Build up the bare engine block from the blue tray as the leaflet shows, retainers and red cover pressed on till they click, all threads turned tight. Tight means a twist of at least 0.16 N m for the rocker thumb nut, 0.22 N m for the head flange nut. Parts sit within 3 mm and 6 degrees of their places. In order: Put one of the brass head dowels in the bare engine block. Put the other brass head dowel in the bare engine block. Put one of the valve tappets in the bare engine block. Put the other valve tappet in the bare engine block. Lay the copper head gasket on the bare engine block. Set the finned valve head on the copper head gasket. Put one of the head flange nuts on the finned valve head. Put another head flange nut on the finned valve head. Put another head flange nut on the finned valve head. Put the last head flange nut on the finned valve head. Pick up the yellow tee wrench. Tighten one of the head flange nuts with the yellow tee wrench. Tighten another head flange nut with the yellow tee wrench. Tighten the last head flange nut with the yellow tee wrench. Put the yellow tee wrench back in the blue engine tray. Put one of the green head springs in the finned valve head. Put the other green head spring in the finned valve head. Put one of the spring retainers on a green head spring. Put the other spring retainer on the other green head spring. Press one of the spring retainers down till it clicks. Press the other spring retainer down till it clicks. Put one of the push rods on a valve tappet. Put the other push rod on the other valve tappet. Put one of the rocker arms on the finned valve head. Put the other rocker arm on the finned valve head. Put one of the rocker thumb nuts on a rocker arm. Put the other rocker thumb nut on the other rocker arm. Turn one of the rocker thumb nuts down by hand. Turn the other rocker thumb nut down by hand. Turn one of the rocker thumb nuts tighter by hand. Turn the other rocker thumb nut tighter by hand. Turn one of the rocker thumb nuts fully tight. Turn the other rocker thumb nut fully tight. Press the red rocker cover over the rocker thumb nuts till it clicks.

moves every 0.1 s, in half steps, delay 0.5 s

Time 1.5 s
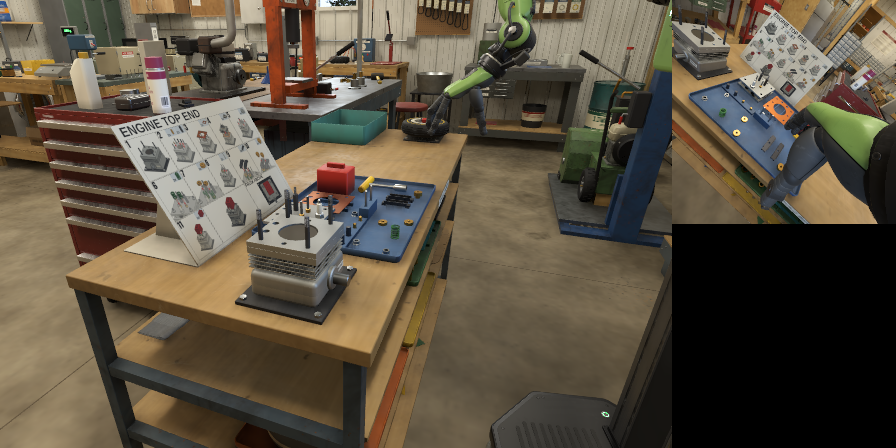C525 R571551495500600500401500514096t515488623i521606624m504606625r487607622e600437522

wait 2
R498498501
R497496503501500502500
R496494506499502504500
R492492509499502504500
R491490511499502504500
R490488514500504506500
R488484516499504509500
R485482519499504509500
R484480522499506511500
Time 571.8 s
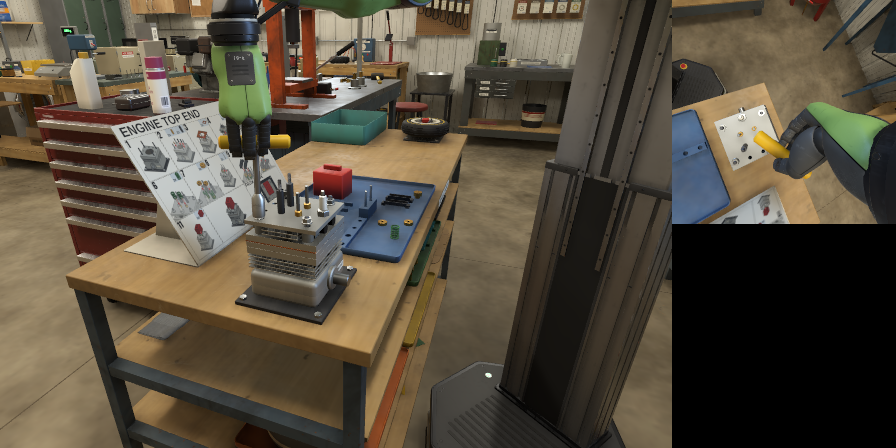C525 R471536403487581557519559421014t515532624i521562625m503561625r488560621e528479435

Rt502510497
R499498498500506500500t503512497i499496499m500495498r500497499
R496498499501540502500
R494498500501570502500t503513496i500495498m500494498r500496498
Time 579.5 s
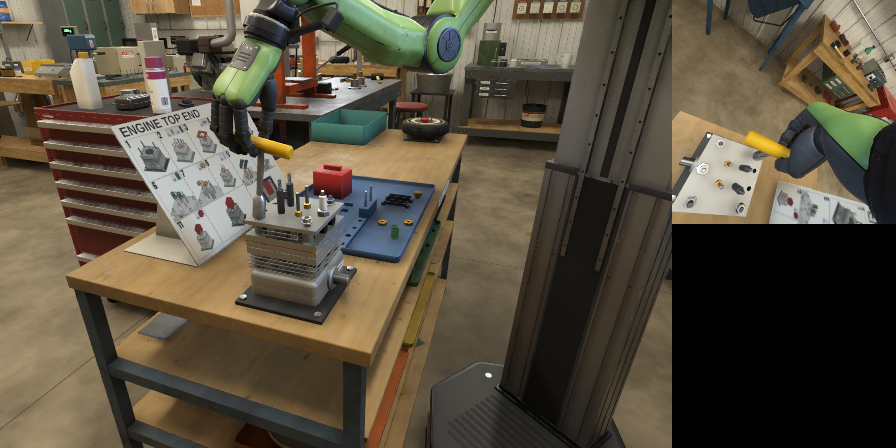C525 R471536402500596527439522424012t513533624i521559625m504562625r487565622e542505447

R501494504498502501500t507518494i500494498
R501494504496510501500t508520493i499493497r500493498
R499494504492516501500t508522492i499492497m500493497
R497494505490520501500t509522492r500493497
R497492505490520501500t509523491i500492497r500492497
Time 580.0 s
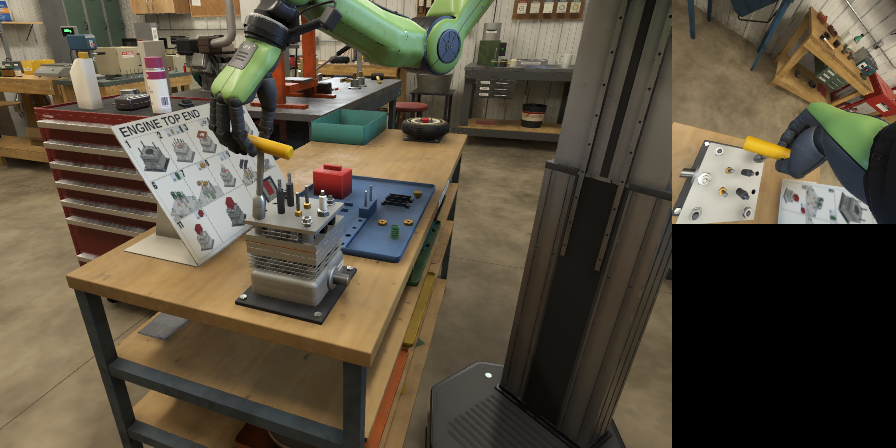C525 R471536401503597525435520427013t512533624i521559625m504562625r488567622e542505448

R499492504494514500500
hold
Rt510523491m500492497r500492497
hold
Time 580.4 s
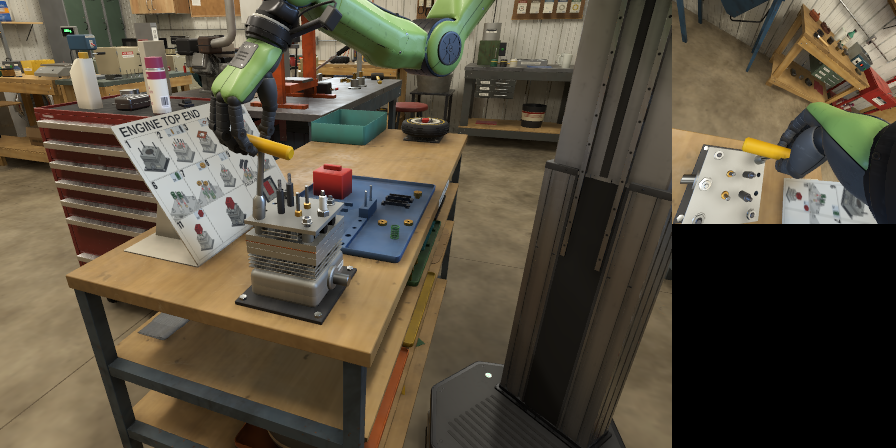C525 R471536401504598521430518431013t512533624i520559624m504562625r488567622e542506448

Rt511523491i499491497
R499496504499504503500r500492498
R499498503496506501500
Rt511522492
R501498504
Rt511521492i500492497m500493497
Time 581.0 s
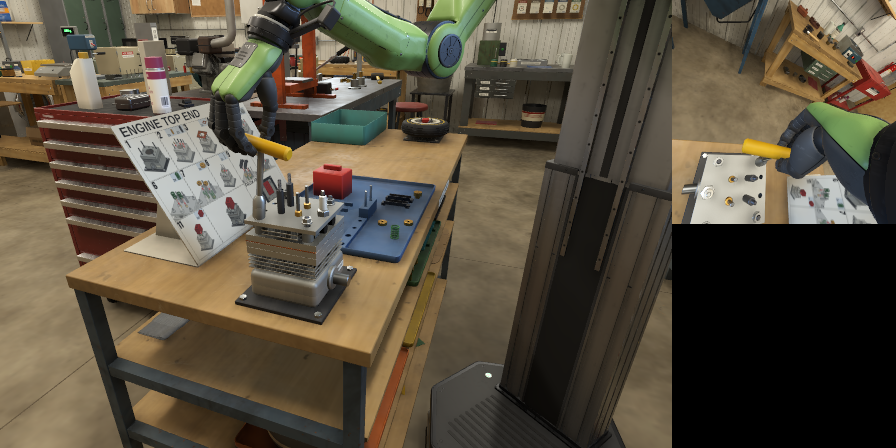C525 R471536401506598517425516436012t512534624i521559624m504563626r488568622e543506449

hold
Rt510520493i500493498r501492497
Rt509521492i499492497
hold
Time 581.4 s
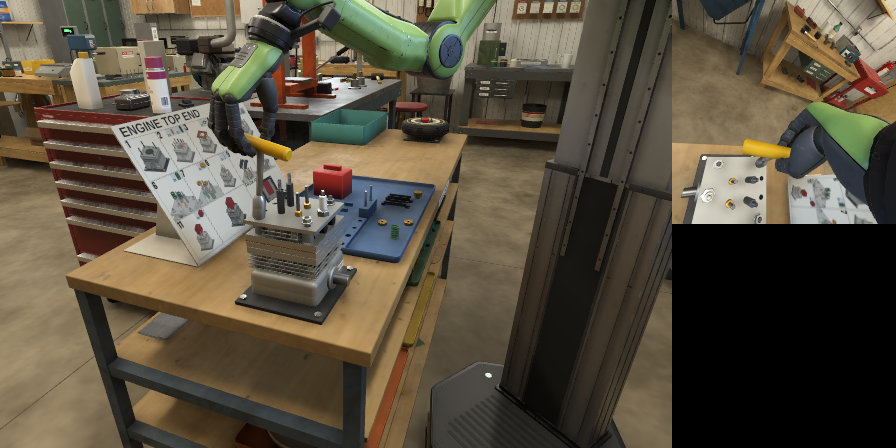C525 R471537401506599515424515437012t513534624i521559625m504562626r487568622e543507449

Rt506518493
hold
hold
hold
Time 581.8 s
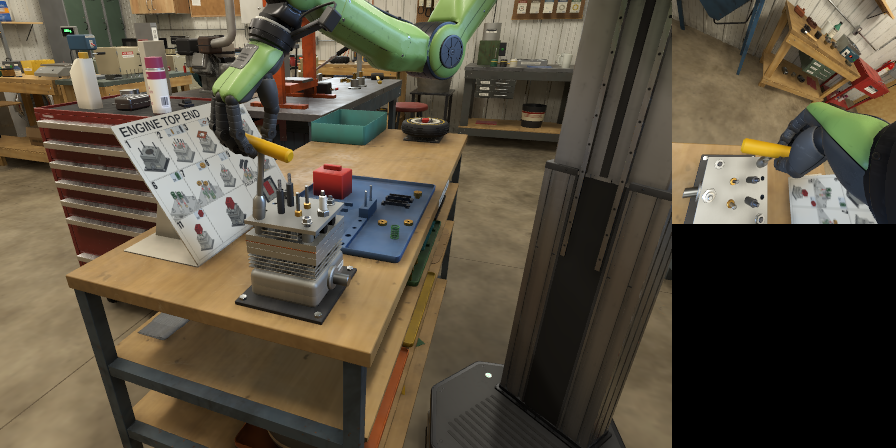C525 R472537401507599515424515437010t516535624i521559625m504561625r487567621e543507449

Rt505517494
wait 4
Rt504516495i500493498
hold
hold
Rt503514495i499494498m500495498
Rt502510497i499496499m500497499r500495498
Rt501504499i500499499m500499499r500498500
Rt500499500i501501500m500501500r500501500
Rt501498500i501502500m500502500r500502500
Rt501497500i500503500m500503500r500503499
Rt501497500i500504500m500503500r500503499
Rt500495500i500505500m500505499r500505500
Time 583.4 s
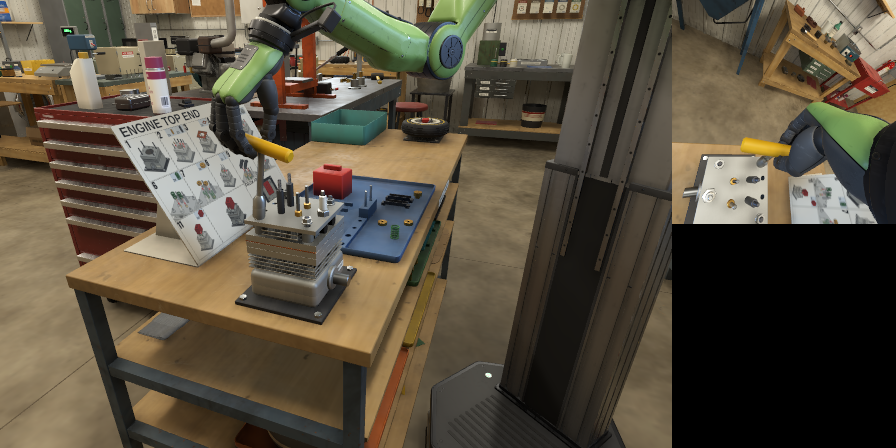C525 R472537401507599515424515437010t516535624i521559625m504561625r488567621e543507449

Rt499494499i500504500r500504500
Rt499496500
R501502502500500500500t499499500i499502500m500499500r500498500
Rm500499500r500496500
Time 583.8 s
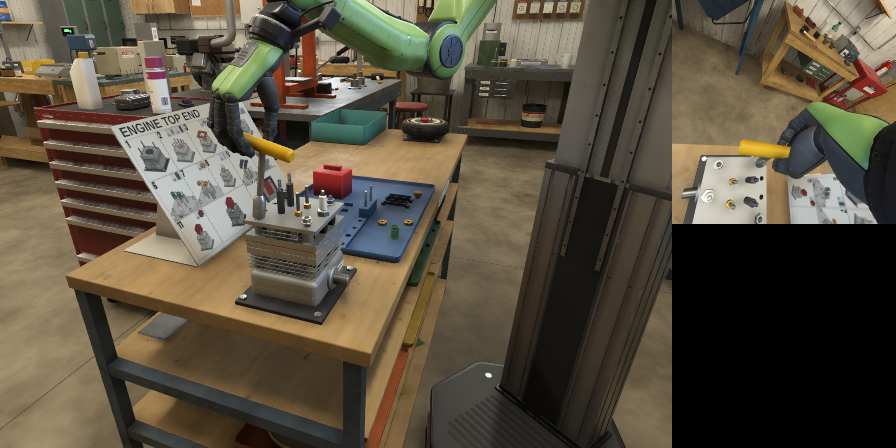C525 R471536401506599515423514437018t516531624i521562625m504565626r488571621e543507449

Rr500494500
hold
R502500499503494501500
R504498499504488505500r500498500
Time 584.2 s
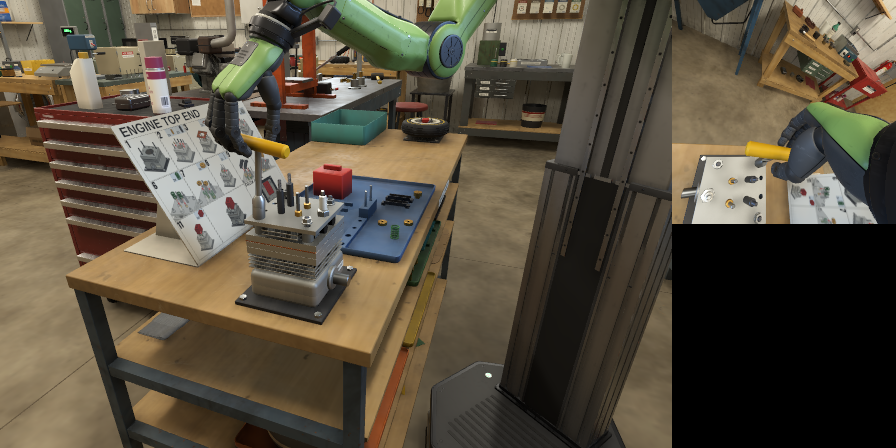C525 R471536401506599515423514437028t516525624i521567625m504569625r488576621e543507449

R508498498506478506500r500499500
R511498494509472510500
R511496494509468510500
R511496494509470510500
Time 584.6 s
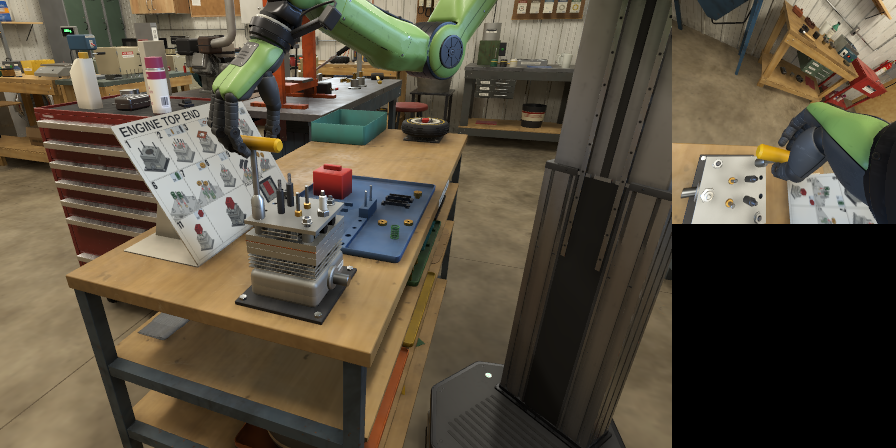C525 R471536401505599516424514436028t515525624i521568625m504568625r488570621e543507450

R508496498509476508500
R504498499506484504500
R502500499503492503500
hold
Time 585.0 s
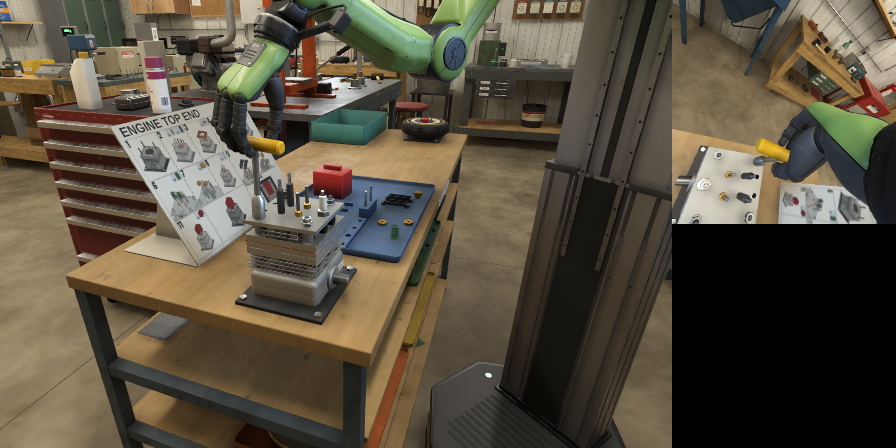C525 R473536401495597522437514424027t515526624i521568625m504568625r488569621e545508449

hold
hold
hold
hold
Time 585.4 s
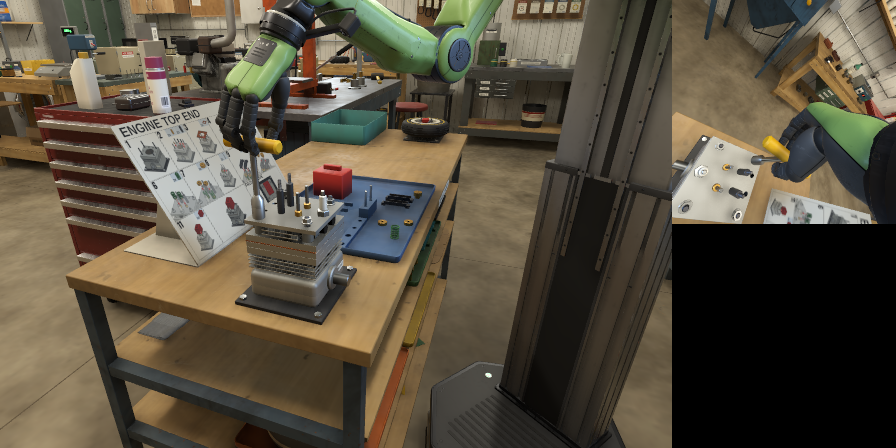C525 R474535401488596525446515417027t515526624i521568625m504568625r488569621e546509448

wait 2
R497500497505504490500t500505500i500496500m500496500r500496500
R494498496508508481500
R492498496508506485500i500496500m500496500r500496500
Rt500504500i500496500m500496500r500496500
Ri500496500m500496500r500496500
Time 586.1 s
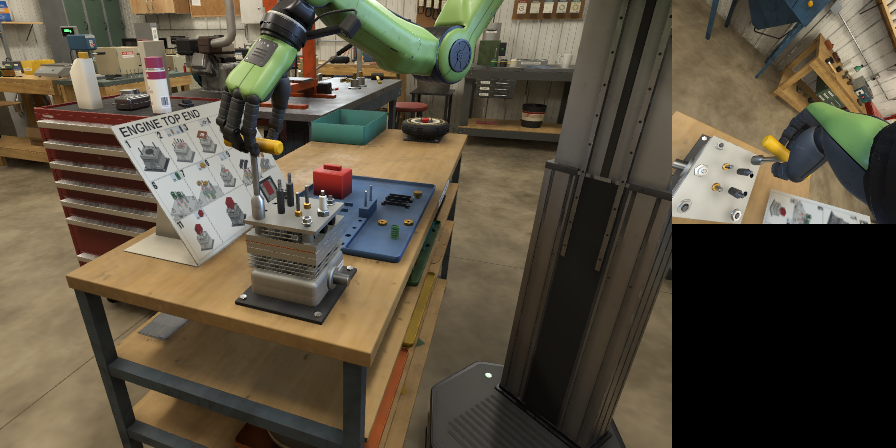C525 R474535401488596525446515417027t515526624i521568625m504568625r488569621e546509448

R503498501t500501500i501500500m500501500r500495500
Rt501518494i500492497m500496498
R500500500500502500500t504534484i499483493m501491496
R499498498496510499500t505540479i499478491m501488495r500494498
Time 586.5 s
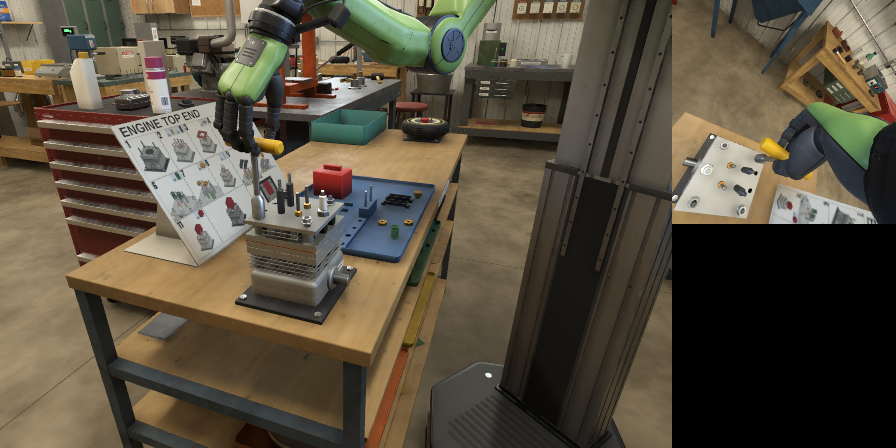C525 R473535400498595530445524420019t515530624i521564625m504564625r488564621e542504446

R497498499491518499500t505537481r501493497
R498498501489524499500i499477491m500487495
R498498501489524499500t505535482i498480491m500488495
R498498501493514498500t505533485i497483493m500490496r500494498
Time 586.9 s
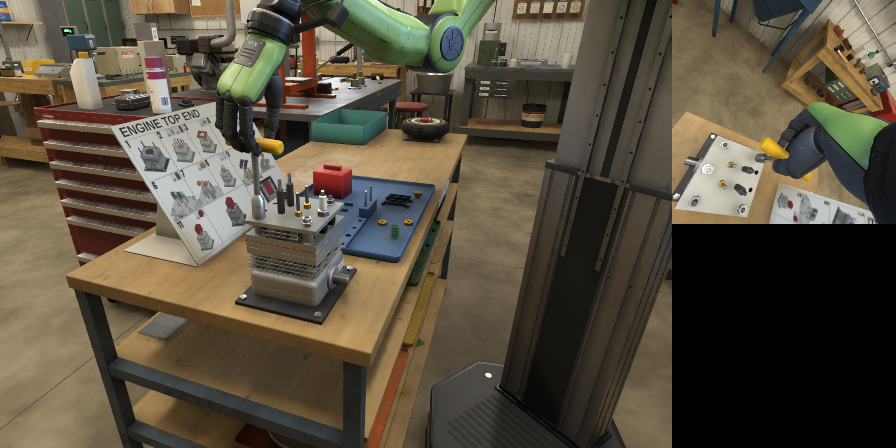C525 R473535400498596530445524420015t515532624i521562625m504563625r488561622e542504446

R500498500497506499500t505529488i497487495m500491497r500494498
Rt506526490i499489496m500492497r500495498
Rt507524491i500490496m500493497
Rt507521492i500492497m500494497r500495499
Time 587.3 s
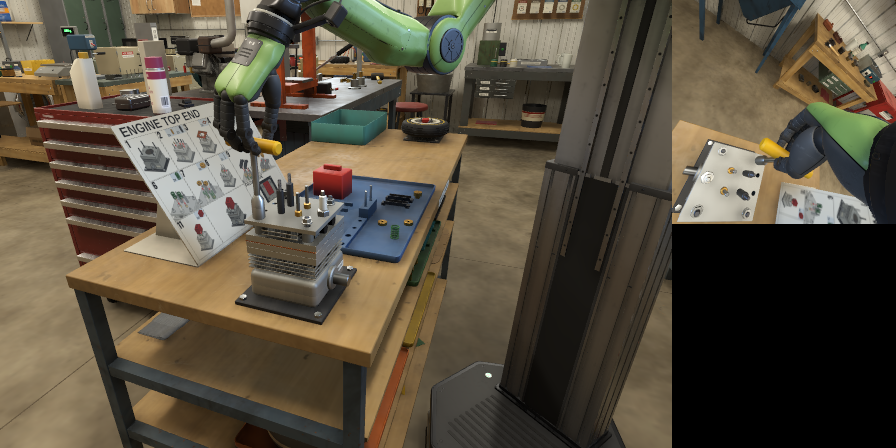C525 R473535400502597525437520425014t515533624i523560625m504562625r488562622e542505447

R498498501496510499500t506520493i499493497r500496499
R496498501491518499500t506521492i499492497
R496498501489520499500t507525490i499490496m501492497r501495498
R496498501490518501500t509528489i499489496r501494498
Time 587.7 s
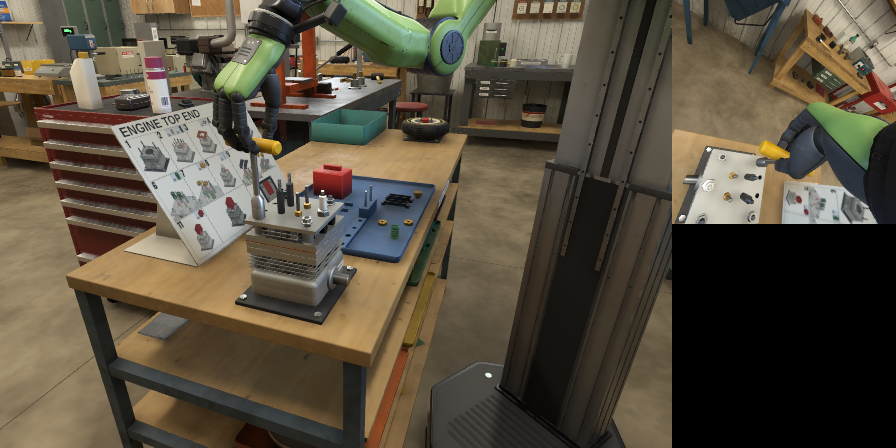C525 R473535400503598522433518428014t513532624i521560625m504563625r487563621e543505447

R499498503492512501500t510531487i499489496m501491496
R499498503t511532486r500494498
hold
Rt511531487
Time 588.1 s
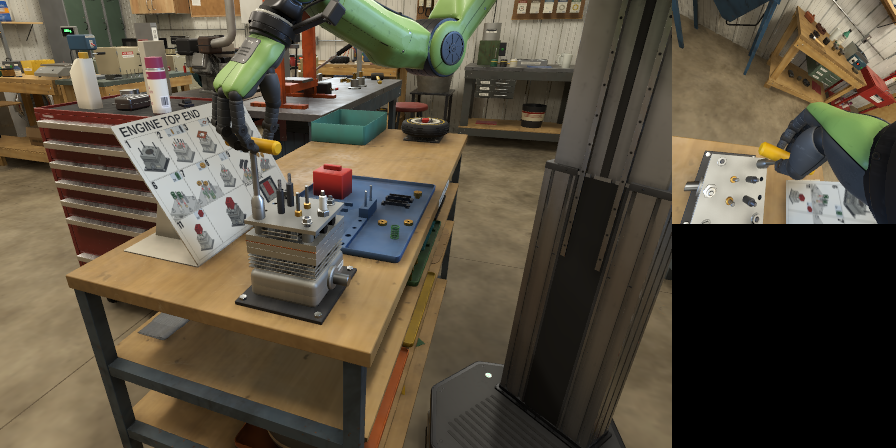C525 R473535399506598517427515434015t512531624i521559624m504563625r488565621e543506448

Rr500494498
hold
Rt512530487i500490496
R497498503
hold
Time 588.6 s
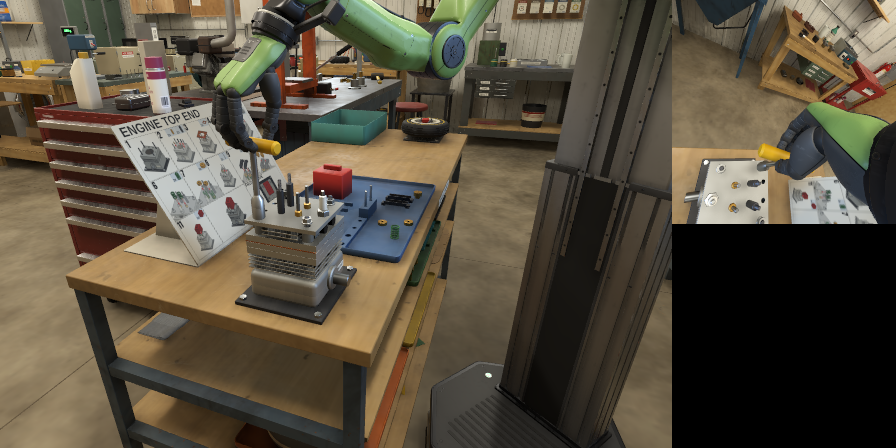C525 R473535399506599513424513437015t512531624i520559624m505563625r488565621e544507449

Rt513530488r500495499
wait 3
Rt513529488i499491497m499491496
hold
Rt514529488
hold
Rt513528488i500491497
hold
hold
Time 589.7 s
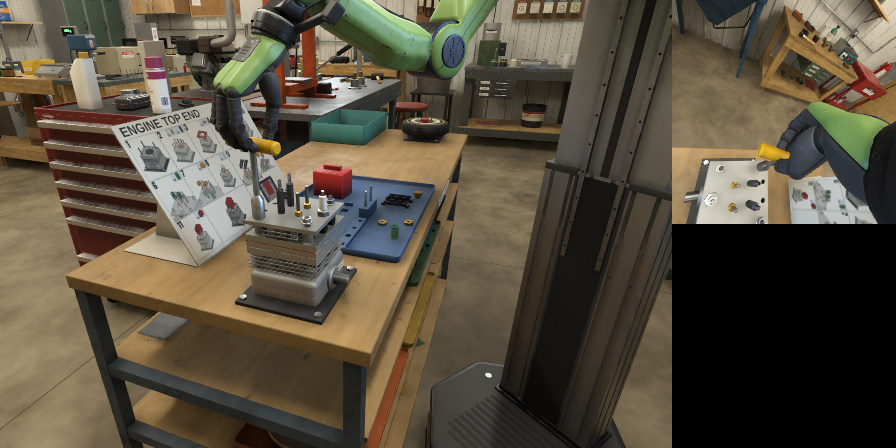C525 R472535399506599513424513437015t513531624i521559624m504563625r488566621e544507449

Rt506515496i500496499m500496499r500498499
Rt499500500i499500500m500499500r500499500
Rt500498500i499501500m500501500r500501500
R497500503500502500500t500498500i500503500m500503500r500503500
Rt501498500i500504500m500504500r500504500
R499500503t501496499i500505500m500504499r500505500
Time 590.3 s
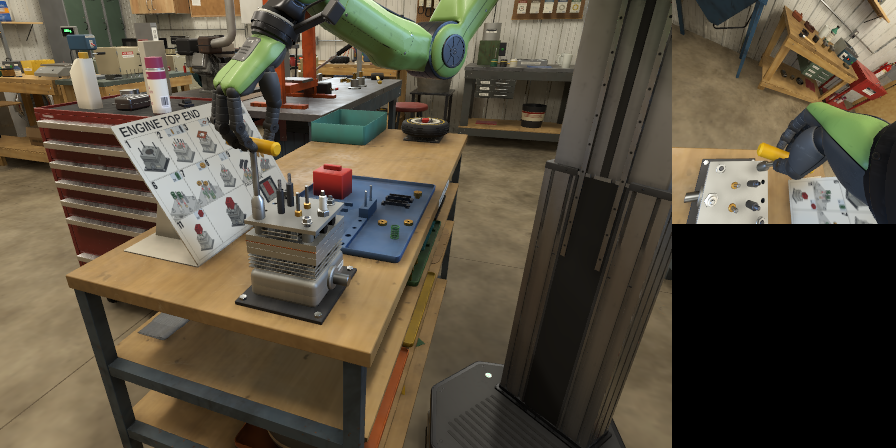C525 R472535399506599513424513437015t515531624i521559624m504563625r488565621e544507448

R501500502t501497500i500504501m500502500r500503500
Rt501499500i501503501r500499500
R502500499504496499500t500501500i501502500r500497500
R502500499510486499500
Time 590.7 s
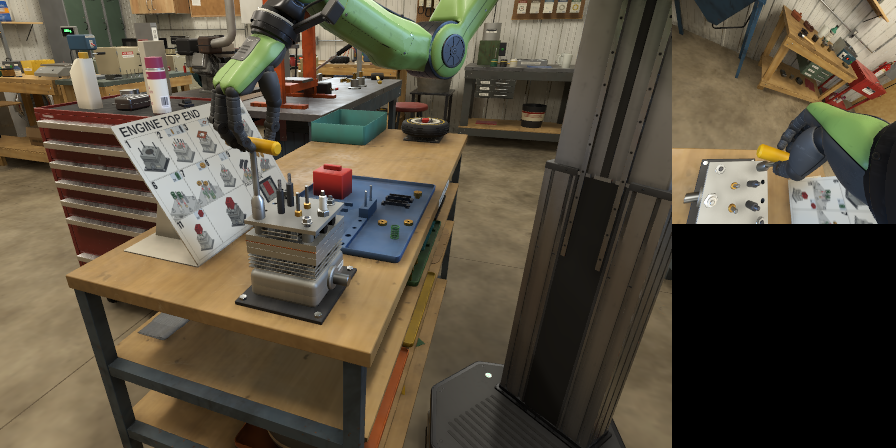C525 R472534399506599513423513437021t514527625i520562625m504566626r488568621e544507449

R502500499513478500500i500501500
R504502499513474500500
R504502499513474500500
R504502501513474502500
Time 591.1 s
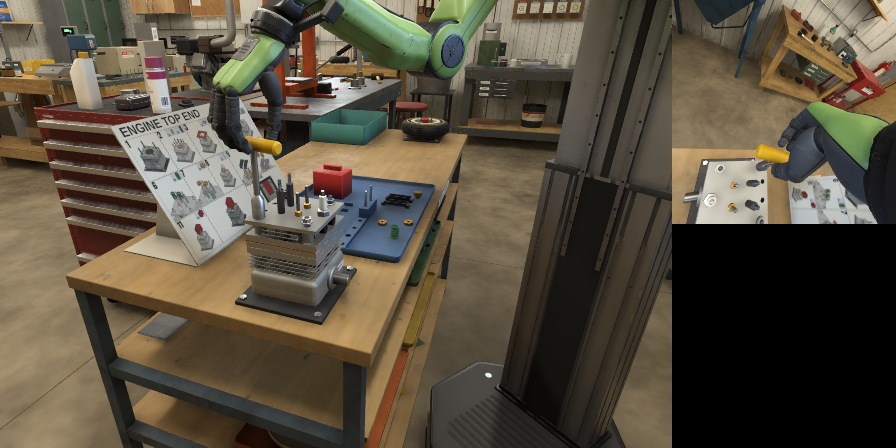C525 R472535400506599513423513437028t515525624i521566625m504568626r488570621e544507449

R501502502511480496500
R496500499514492485500
R491500499516500478500
R490502501515502476500
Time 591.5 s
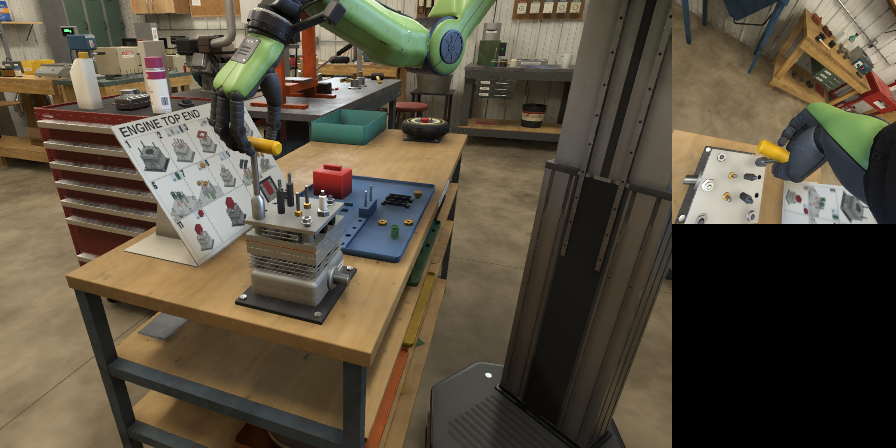C525 R473535400503597523434519427028t515525624i521568625m504568626r488568621e542505447

R490502501515502476500
R492500501515502476500
R492500501514502479500
R494502500513502481500
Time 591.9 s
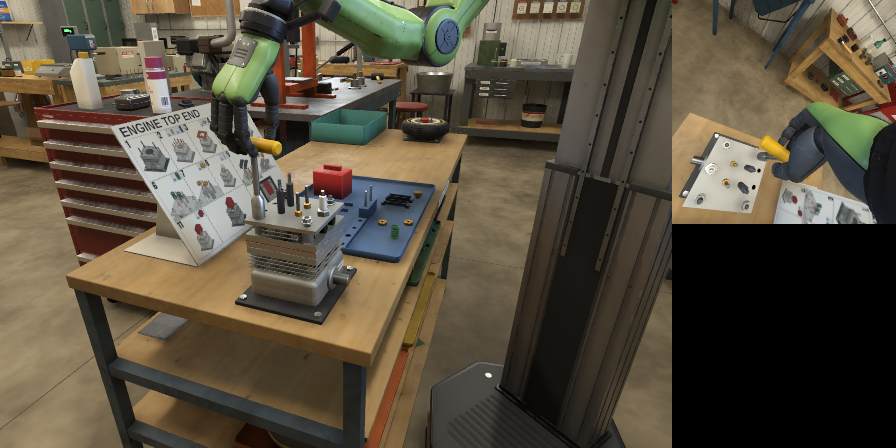C525 R472535400508594534445533423028t515525624i521568625m504568626r488568621e537499443

R496502499512500484500
R498502501507500489500
R501500502
hold
